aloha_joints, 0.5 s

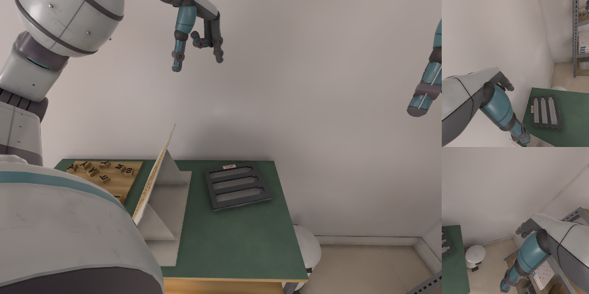R joints 118 20 -64 111 70 -113 81, 598 75 1373, 0 0 -100, 100 0 0, 119, tips 21 -14 152, 30 130 154, 6 130 155. L joints 17 84 46 121 89 -98 26, 477 504 1361, 0 0 -100, -100 1 0, 79, tips 22 12 152, 22 -120 156, 8 -55 93. Torso joints 508. Base. Camera 154 64 1493, 53 60 -60, 75 -66 0
[0.297, 1.461, 0.794, 2.107, 1.559, -1.707, 0.449, 0.66, 0.022, 0.012, 0.152, 0.022, -0.120, 0.156, 0.008, -0.055, 0.093, 2.063, 0.350, -1.110, 1.941, 1.216, -1.975, 1.409, 1.00, 0.021, -0.014, 0.152, 0.030, 0.130, 0.154, 0.006, 0.130, 0.155, 0.508, 0.000, 0.000, 0.000]

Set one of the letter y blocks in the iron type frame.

[0.247, 1.129, 0.958, 2.118, 1.406, -1.866, 0.014, 0.45, 0.021, -0.007, 0.153, 0.021, -0.105, 0.155, 0.008, -0.055, 0.093, 2.062, 0.352, -1.110, 1.943, 1.217, -1.975, 1.410, 1.00, 0.021, -0.014, 0.152, 0.030, 0.130, 0.154, 0.006, 0.130, 0.155, 0.509, 0.000, 0.000, 0.000]
